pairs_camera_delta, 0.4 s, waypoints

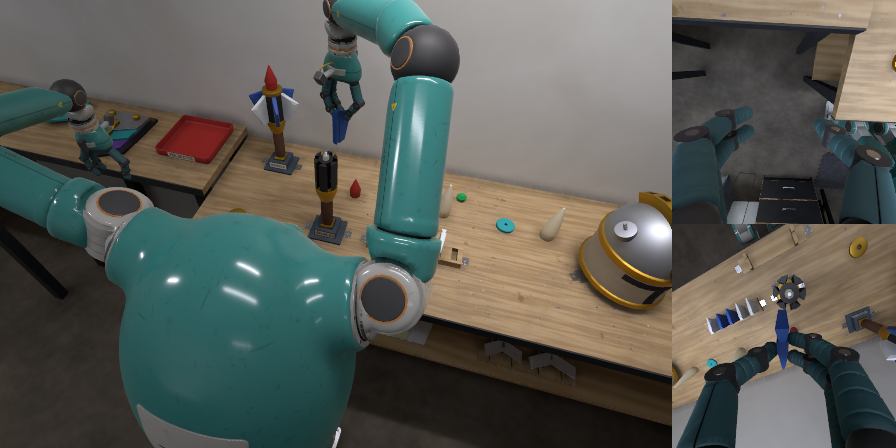R 15 -260 942, 1 65 76, -79 -45 40, 8, tips 0 -14 145, 12 12 146, -12 11 147. L -607 -143 1099, 0 63 77, 96 22 -18, 68, tips 0 43 146, 12 -42 147, -12 -42 147. Base. Camera 948, 0 -64 -77

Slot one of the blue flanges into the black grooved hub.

R: position x=-6 y=+13 z=+21 rotation rx=+0.2 ry=+4.2 rz=+5.5 grip=-8 thumb thumb_x=+0 thumb_y=+2 thumb_z=-1 index index_x=+0 index_y=-2 index_z=-1 middle middle_x=+0 middle_y=-2 middle_z=-1 | L: position x=+1 y=+0 z=+0 rotation rx=-0.7 ry=+0.1 rz=+0.0 grip=-1 thumb thumb_x=+0 thumb_y=+1 thumb_z=+0 index index_x=+0 index_y=-1 index_z=+0 middle middle_x=+0 middle_y=-1 middle_z=+0 | base forward=-1 left=+0 turn_left=+0.0
